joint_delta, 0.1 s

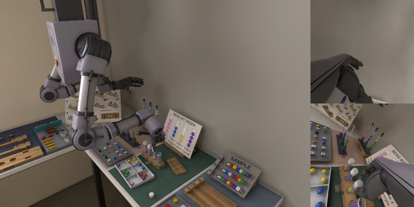R joints -25 10 121 38 -71 -53, 287 -222 859, 0 0 -100, 58 82 0, 7, tips 15 31 124, 22 61 126, 5 45 63, -12 43 56, -28 40 51. L joints -37 6 140 77 -29 -4, 344 107 1104, 40 -89 -22, -88 -30 -37, 96, tips 15 12 123, 26 -105 124, 5 -106 125, -16 -106 121, -40 -102 103. Torso joints 585. Base. Camera -181 -1091 1560, 44 80 -41, 87 -49 -3

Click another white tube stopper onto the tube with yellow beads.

R500499498500501499493t505535483i497466481m500500501r500500500l500500500 L500500500499500500500t500500500r500500500 B500500500
